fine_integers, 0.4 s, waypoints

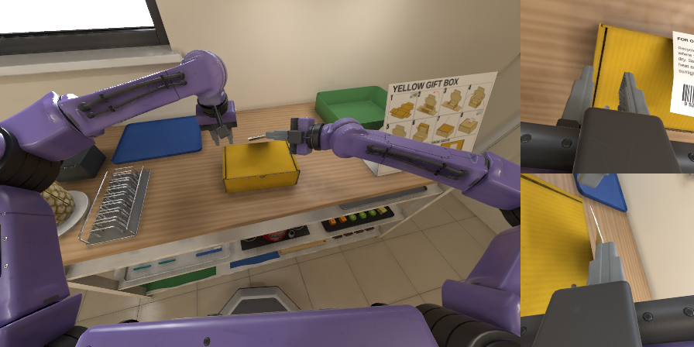R 549 -59 166, 52 79 -32, 55 -2 84, 0. L 553 86 152, 23 0 -97, 10 -99 2, 30. Base. Head -3 50. Camera 127 -4 495, 64 -3 -77, -5 -100 0
54865,-5939,16616,12783,21624,18018,0,55293,8582,15178,31081,1604,3580,3048,0,0,0,-526,8791

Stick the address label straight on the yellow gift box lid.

51811,-7049,16277,11048,22520,18392,0,57161,7250,14968,31291,1565,3361,3048,-3,-1,-5,-522,8791
